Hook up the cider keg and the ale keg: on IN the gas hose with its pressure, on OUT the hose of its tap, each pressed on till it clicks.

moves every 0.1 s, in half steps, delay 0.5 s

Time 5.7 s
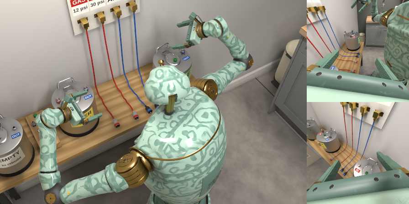C552 R530781565424556535522473593110e612810552 L442801482570534563556528422110e411824388

hold
B498499495
B495496483
B490492467
R506500501 L506498501 B485488452
B481486441
B479485435
B478485434
B479485437
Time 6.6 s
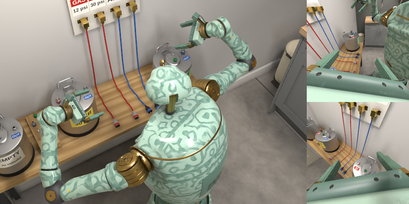C552 R536781565426556537526472593110e616810550 L445801485572534560553528420110e411824391

B482487445
B487490458
B492493473
B497497488
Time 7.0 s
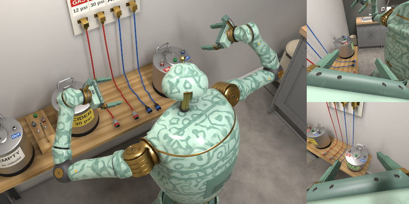C552 R571781563434556550542473586110e645810535 L467801501582534546537528412110e415824413

hold
hold
hold
hold
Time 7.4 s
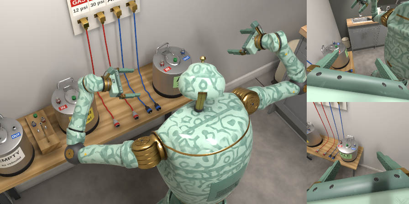C552 R600781556442555560555473579110e670810515 L487801511588534532523528407110e423824434

hold
hold
L500506502496496502500
L499514506492490503493
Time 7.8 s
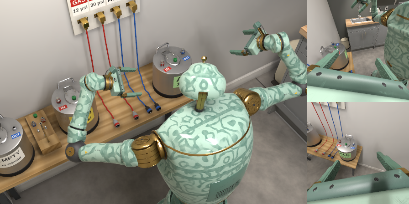C552 R601781556443556560556473578110e673810513 L488801511589534532522528407110e425824437

L497522512485484504500
L494530515481480506495
L494536515479476506500
L496538518477474507494
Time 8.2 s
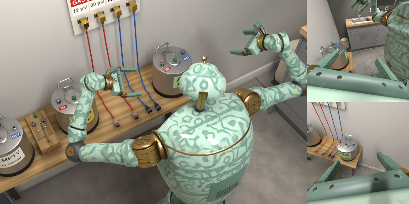C552 R601781556443556560556473578110e673810513 L488801512588534532523528407110e425824437

L494538517475474507500
L494538515475474507495
L494540515477474507500
L494540515477474507494
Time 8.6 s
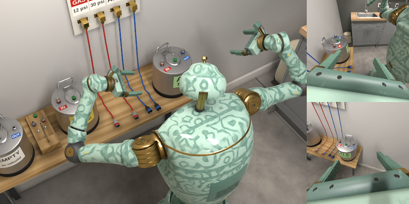C552 R601781556443556560556473578110e673810513 L487807514582542538534518408098e424823435

L494538515477474507500
L494538513477474507495
L494540513475474507500
L494540513475474507494
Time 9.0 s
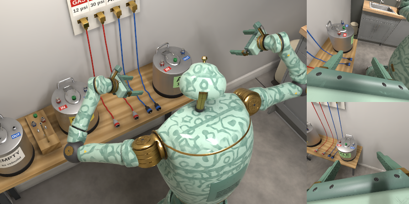C552 R601781556443556560556473578110e673810513 L486816518571554545551503414087e423821434

L494540513477474507500
L494538513477474507495
L495538511477474507500
L495538511477474507494
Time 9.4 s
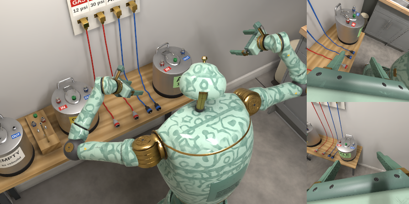C552 R601781556443556560556473578110e673810513 L485825522559566547568492427076e423820437

L495540509475474507500
L495540509475474507495
L495538509477474507500
L495536509477474507500
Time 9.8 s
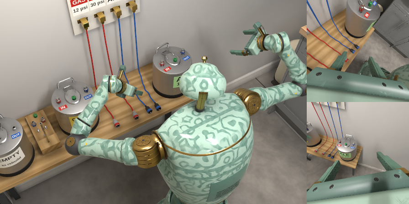C552 R601781556443556560556473578110e673810513 L483834525546577544581484444065e424819442

L495536508477474507500
L495536508477474509500
L497536508477474509500
L497536508477474507500
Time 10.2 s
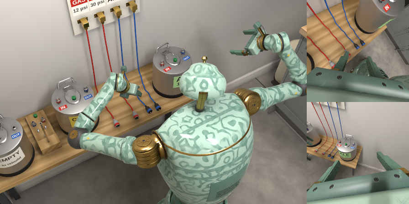C552 R601781556443556560556473578110e673810513 L482843528533587537592480465054e426817448

L497536508477474507500
L497538508477474507500
L497538506477474507500
L497538506477474505500
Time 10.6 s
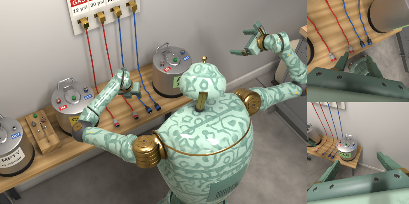C552 R601781556443556560556473578110e673810513 L481852530521594526598482488054e429816456

L497542506475476505500
L497544506475478505500
L497546506477478505500
L499546506479482504500
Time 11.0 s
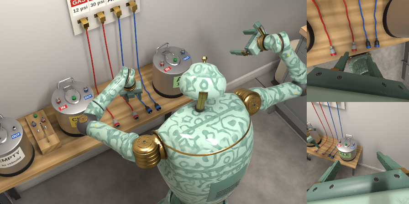C552 R601781556443556560556473578110e673810513 L480860532512599512599487511054e434816464

L500540504484490500500
L500530502488494499500
L498516500
hold
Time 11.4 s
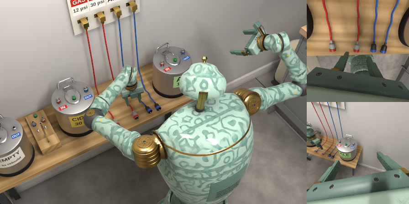C552 R601781556443556560556473578110e673810513 L480870533507600494595495531054e440817472

hold
hold
hold
L502510498496500500500
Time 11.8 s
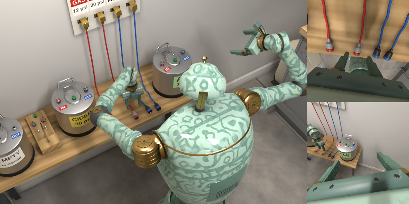C552 R601781556443556560556473578110e673810513 L480878534507598483592500539054e446819477

L502520496490500497500
L503532492487500494500
L505542491483500492500
L503550492485500494500
L502550496490500497500
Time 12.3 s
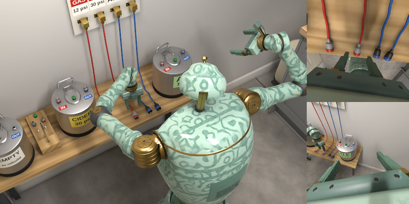C552 R601781556443556560556473578110e673810513 L479878534507598483592500539054e446819477

L502540496496500498500
L498526498
L500512500
hold
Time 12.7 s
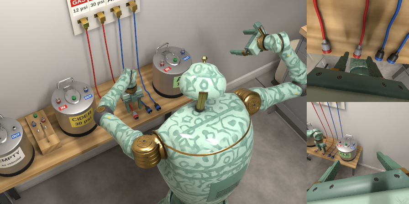C552 R601781556443556560556473578110e673810513 L480885533511596473592500539054e450822480

hold
L498498498500500500460
L498498498500500500460
L500498500500500500464
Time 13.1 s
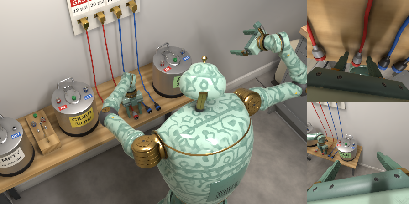C552 R601781556443556560556473578110e673810513 L480894532513594469592500539054e455826481

hold
hold
hold
L496482498504500500500
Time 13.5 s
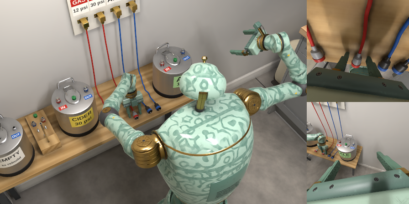C552 R601781556443556560556473578110e673810513 L480895532513594469592500539036e455826481

L489464495508502501500e470492481
L475444489516506502500
L464432484524508501500
L456426481530508501500
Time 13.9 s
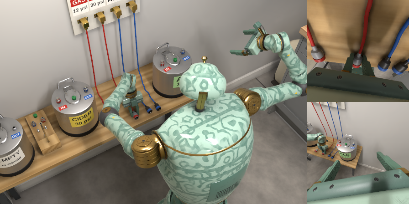C552 R601781556443556560556473578110e673810513 L480895532513594469592500539024e455826481

L450426480532508502500
L450430480534510502500
L450432480534510502500
L450434478534510502500
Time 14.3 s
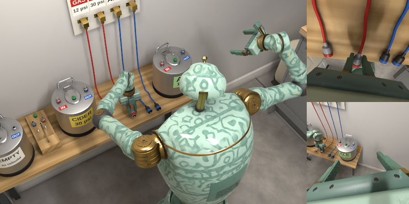C552 R601781556443556560556473578110e673810513 L476885531511597478593498536024e448824477

L450434478534510502500
L450436480534510502500
L450436480534510502500
L452436478536510502500
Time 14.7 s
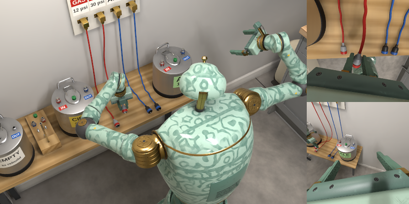C552 R601781556443556560556473578110e673810513 L466870526509600503596491527024e433818461

L452436478536510502500
L450438476534510504500
L450438478534510504500
L448442480536510502500
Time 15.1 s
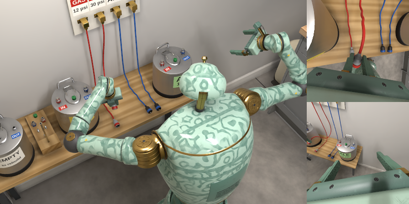C552 R601781556443556560556473578110e673810513 L454855522509596528598486517024e423814443

L444448480536508502500
L440456481536508504500
L437464485536508504500
L433470488536508504500
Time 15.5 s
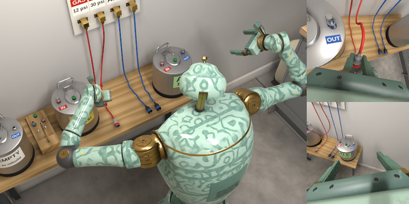C552 R601781556443556560556473578110e673810513 L443841517510585552599485505024e420811423

L429474490536508504500
L426478492538508506500
L424482491538506506500
L431486490534504506500
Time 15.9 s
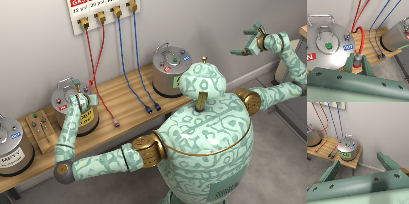C552 R601781556443556560556473578110e673810513 L431831513513569572599487494024e421807404

L441486489530504505500
L459488491522502502500
L476492495516502502500
L490494499
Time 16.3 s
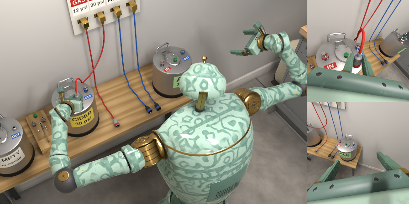C552 R601781556443556560556473578110e673810513 L415826511516547587599494485024e424802394

hold
hold
hold
hold
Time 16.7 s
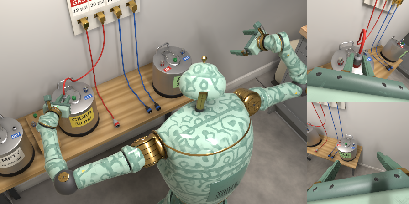C552 R601781556443556560556473578110e673810513 L403823509516531594599499483024e425802392

L487502511
L471504523
L458506535
L451510541
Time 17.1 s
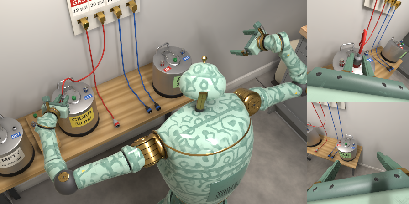C552 R601781556443556560556473578110e673810513 L402823509517529594598500482024e425803392

L462516530500498502500
L478522518
L491522505
L498524500
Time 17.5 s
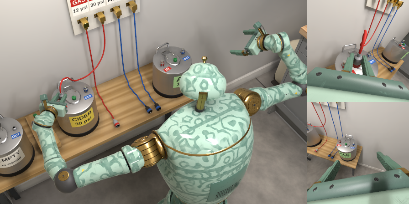C552 R601781556443556560556473578110e673810513 L398824512517529594598500482024e424806396

L500524500
L500522500
L500522500496500500500
L502526500492500501500
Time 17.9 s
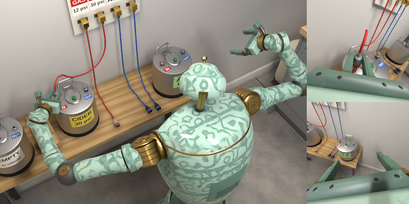C552 R601781556443556560556473578110e673810513 L391828518517529594598501482024e422814406

L502536500490500501500
L502542500488500501500
L502544500
hold
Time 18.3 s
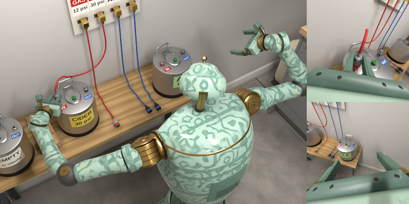C552 R601781556443556560556473578110e673810513 L391832518516529594598501483024e422816406

hold
L502540500
L502538500
L502526500494502499500
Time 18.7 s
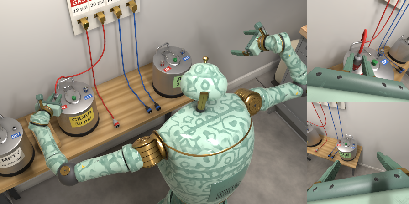C552 R602781555443555560556473578110e673810512 L391833518515530594599502483024e422816407

L502512500496502498500
L502502500498502498500
L502494500500502500500
L502492500
L502490500502500500500
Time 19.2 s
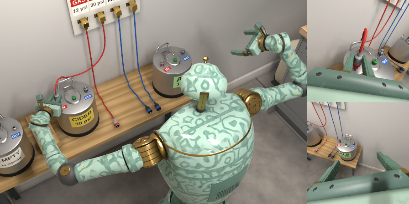C552 R602781555443555560556473578110e673810512 L391833518515530594599502483024e422816407

hold
hold
L502490500502500500520
hold
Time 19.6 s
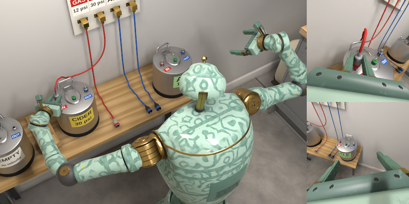C552 R601781556443556560556473578110e673810513 L391833518517530594598500483024e422816406

hold
hold
L498504498
L498494484
L500482468498500500500
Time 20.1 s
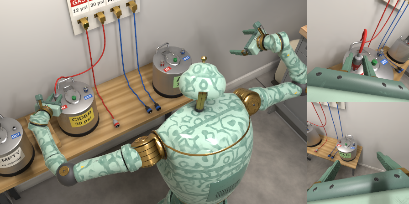C552 R601781556443556560556472578110e673809513 L391832519517529594598501483043e422816406

L513474453492498499500
L534472449484496496500
L562482469477496493500
L583498493469496490500
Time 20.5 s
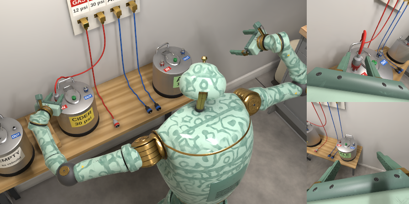C552 R601781556443556560556473578110e673810513 L391832518517529594598501482044e422816406

L594510509465494490500
L597516517465492490500
L596518523467492490500
L594520527469492492500
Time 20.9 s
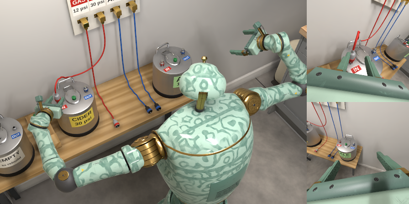C552 R601781555443556560556473578110e673810513 L396826508515537592599497485044e423807396

L591526528471492493500
L589528532473490493500
L589534536472490495500
L586538538474492495497
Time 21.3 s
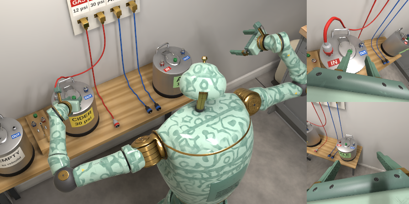C552 R601781556443556560556473578110e673810513 L417829511514558580599488492044e424803395

L584540540476492495500
L582542537474490495500
L583544535474490495500
L585546536474490497500
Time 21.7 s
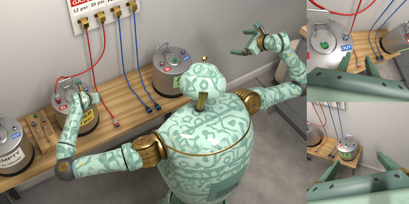C552 R601781556443556560556473578110e673810513 L437835517512574567598482502044e421809408

L585544534472490497500
L585542532472490495500
L585542532474490495500
L587540532476490497500
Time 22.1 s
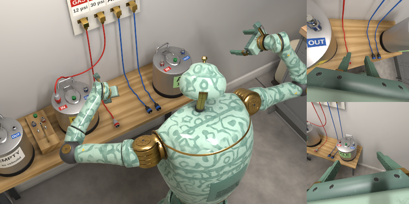C552 R601781556443556560556473578110e673809513 L455844526511585552597480513041e421815430

L587540530476490497500
L587540530474490497500
L583542530474490497500
L581546529474490495500
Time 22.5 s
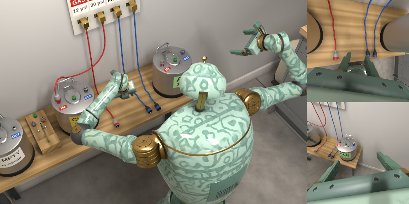C552 R601781556443556560556473578110e673809513 L474854534510594534595481525041e428818453

L570550526476492495500
L554552520479494494500
L533544514485496494500
L513532506491500495500
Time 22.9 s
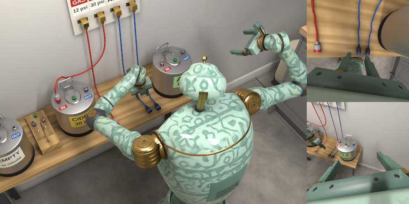C552 R601781556443556560556473578110e673809513 L494864541510598515592485536041e442819473

L504518500
hold
hold
hold
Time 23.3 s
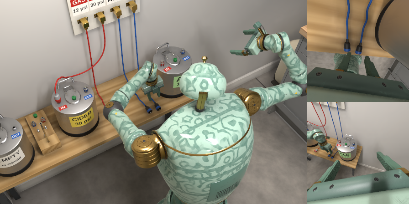C552 R601781556443556560556473578110e673809513 L508875546513599498589489543041e459822486

L500508500496500498500
L504520500491500495500
L508534503485502494500
L508544503483502492500
L506550501487502492500
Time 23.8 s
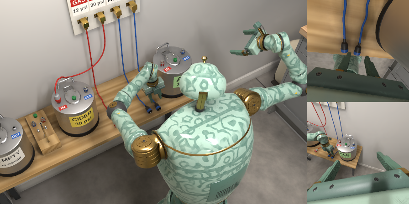C552 R601781556443556560556473578110e673810513 L509878546514599495589489543041e463823487

L504550500491502495500
L502540500
L500526498
L500512500
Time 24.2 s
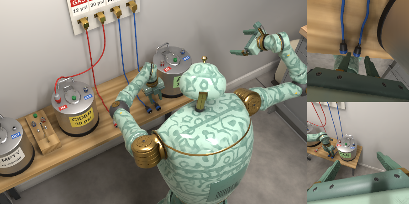C552 R601781556443556560556473578110e673810513 L509882547517598488589490544041e467824489

L500504500
L500500500
L500500500500500500460
hold
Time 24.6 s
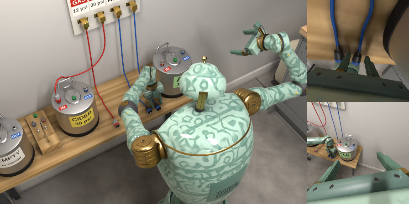C552 R601781556443556560556473578110e673810513 L510893547521595479590490543041e476827491

hold
hold
hold
hold
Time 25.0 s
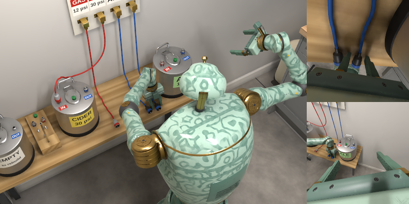C552 R601781556443556560556473578110e673810513 L510895547521596480590490543041e476828491

L494482497504500500500
L486464496508502501500
L468450496516504502500
L455440493524506503500
L445438490530508503500
L439440489532510504500e415494448
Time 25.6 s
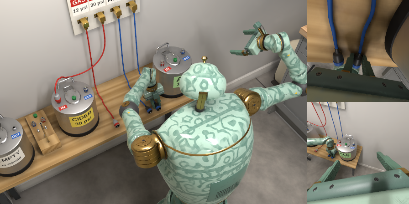C552 R601781556443556560556473578110e673810513 L510895547521596480590490543024e477828491

L439442489534510504500
L439446489534510504500
L439448489534510504500
L439448489534510504500
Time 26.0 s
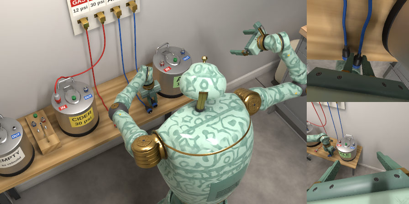C552 R601781556443556560556473578110e673810513 L504885546519598491591486539024e462826486

L441450489534510504500
L441450489534510504500
L441450487534508506500
L441452485534508506500
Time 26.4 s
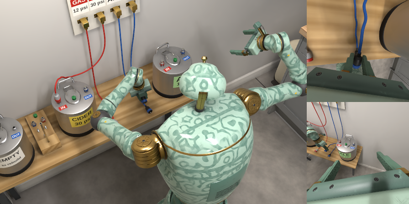C552 R601781556443556560556473578110e673810513 L490872544516597516594480528024e444824473

L441452485534508506500
L443454486534508506500
L443454486536508506500
L443454484536506506500
